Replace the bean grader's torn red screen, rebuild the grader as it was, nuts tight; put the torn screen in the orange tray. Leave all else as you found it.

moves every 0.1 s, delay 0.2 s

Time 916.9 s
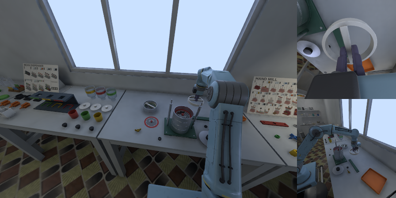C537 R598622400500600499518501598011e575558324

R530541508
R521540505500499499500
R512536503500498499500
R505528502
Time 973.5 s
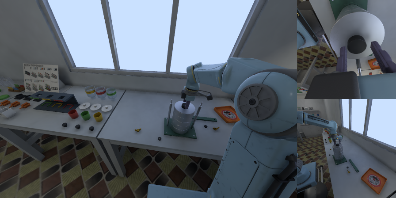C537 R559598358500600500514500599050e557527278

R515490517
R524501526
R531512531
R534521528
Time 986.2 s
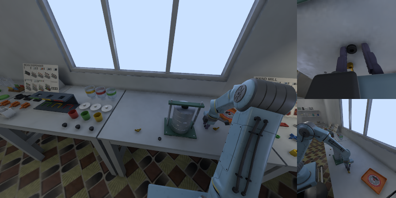C537 R608653362500600500515500599032e585546307

R500500500500500500469
hold
hold
hold
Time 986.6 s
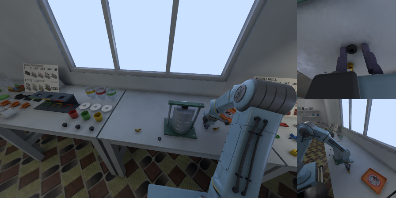C537 R608653362500600500515500599023e585546307

hold
hold
R500497500
R500491500
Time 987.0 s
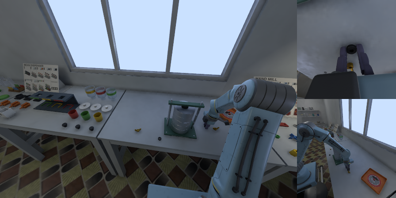C537 R608653362500600500515500599021e585546307

R500480500
R500469500
R499459500
R498453500
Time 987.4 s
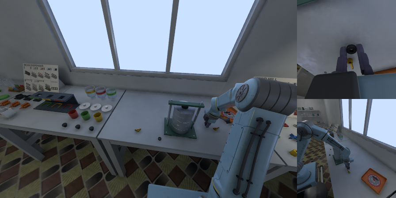C537 R608645362500600500515500599021e583543304

R496448500
R494447499
R492449498
R490449498500499500500
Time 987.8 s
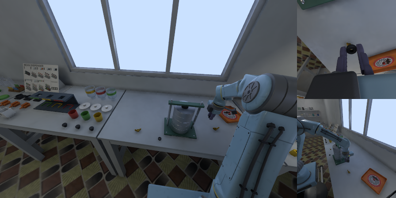C537 R607623362500600500515500599021e578536295

R487449498
R484450498
R479452497
R474456495
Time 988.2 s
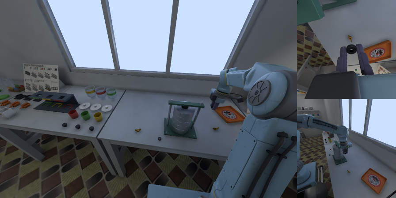C537 R601601361500600501515499599021e572532287

R468464494
R463476493
R465491494
R474506495
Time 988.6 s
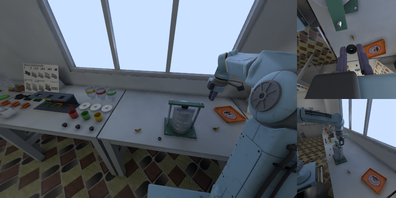C537 R588585359500600501515499599021e565529280

R486514498
R494512499
R499507500
hold
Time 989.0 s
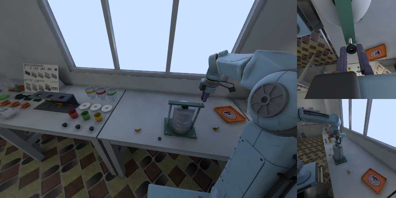C537 R580589357500600500515500599021e563528278

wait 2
R500501500
R500503500
R500505500
R500505500
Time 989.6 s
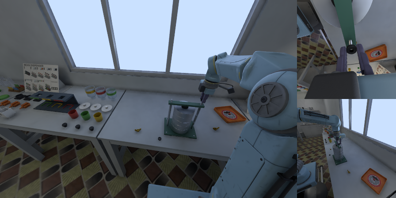C537 R580590357500600500515500599021e563528278

R500505499
R500505500
R500505500
R500506500
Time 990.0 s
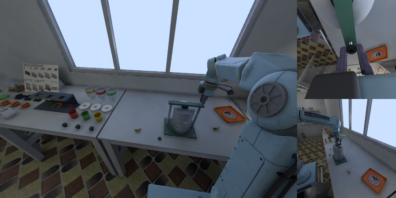C537 R580592357500600500515500599021e563528279

R500505500
R500505500
R500505500
R500505500
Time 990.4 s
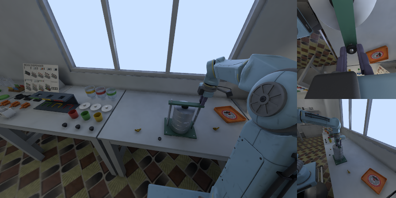C537 R580594357500600500515500599021e563528279

R500504500
hold
hold
R500500500499500500510
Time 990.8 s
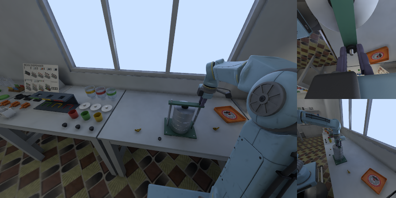C537 R580596357500600500515500599021e563528279

hold
hold
hold
hold
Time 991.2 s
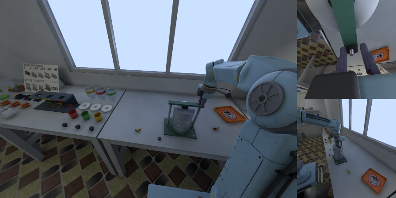C537 R580596357500600500515500599031e564528280

R500495499
R500489497
R500483498
R499478499
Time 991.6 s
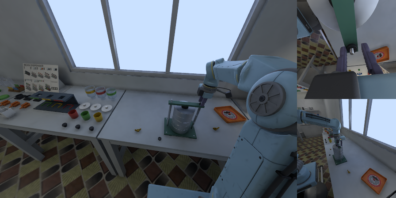C537 R580594357500600500515500599031e563528279

R493475498
R485475495
R471484491
R460497486
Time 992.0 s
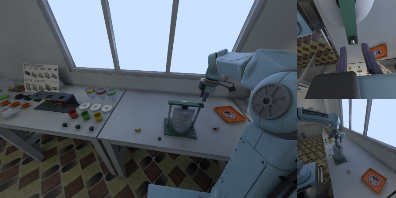C537 R577584356500600500515500599031e562527276

R453509484
R454518485
R457525486
R458530486
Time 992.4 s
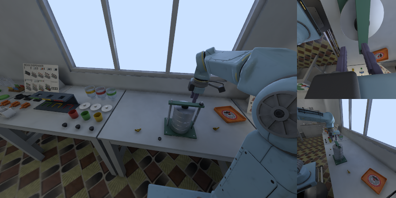C537 R559586350500600500515500599031e556525269

R461533487
R464536487
R467538488
R469540490
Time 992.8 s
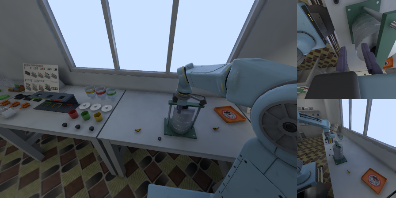C537 R541601344500600500515500599031e554525267

R472543491
R476545492
R480547493
R483548494
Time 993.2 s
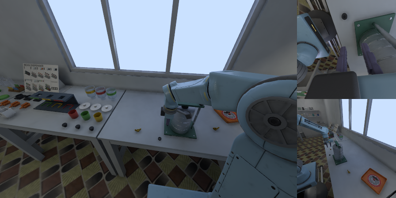C537 R529619340500600500514500599031e552526274

R487548496
R491548497
R495539498500501500500
R498527499
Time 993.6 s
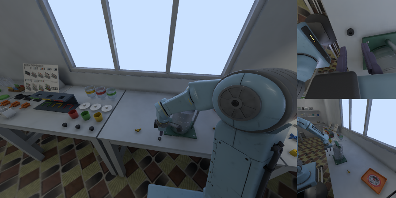C537 R523641338500600500514500599031e550531288

R500514500
hold
hold
hold
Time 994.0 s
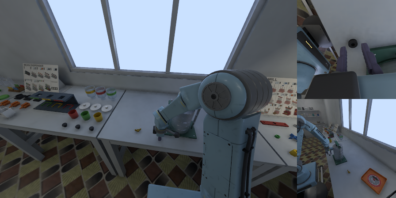C537 R522648338500600500515500599031e548533294

R500500500
R500503500
R500509501
R501512502
R501511503
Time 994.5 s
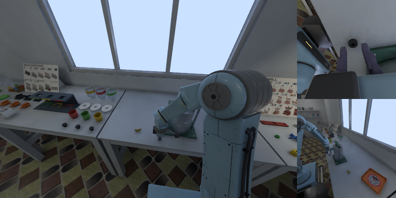C537 R522649338500600500515500599031e548534295

R501507503
hold
hold
hold
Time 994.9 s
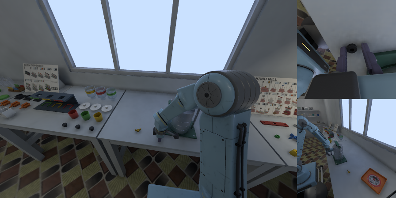C537 R523653339500600500515500599031e547536298

R500500500500500500469
hold
hold
hold
